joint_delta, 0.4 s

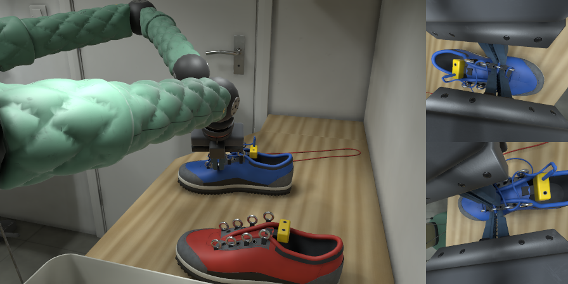R joints 96 20 -102 96 106 -54 -26, 749 171 83, -5 46 -88, 99 11 0, 4. L joints 103 55 -109 119 -102 59 -24, 744 207 90, 34 -21 -92, -94 0 -34, 4. Torso joints 551. Base. Camera 862 -610 467, -15 91 -38, 99 15 -1

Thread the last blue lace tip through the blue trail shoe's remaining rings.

R500500500500500500500496 L500500500499501500499510
